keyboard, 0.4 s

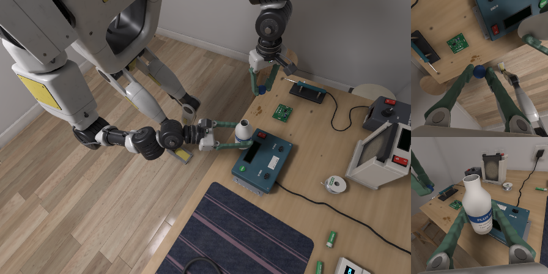R 53 603 320, 94 32 9, 9 0 -100, 50. L 124 556 480, -1 100 0, -94 0 -35, 30. Camera 739, -12 87 47, 99 14 0

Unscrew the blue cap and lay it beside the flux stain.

R> a19 r1 s93 e8 x5 L> d3 f79 w3 x9
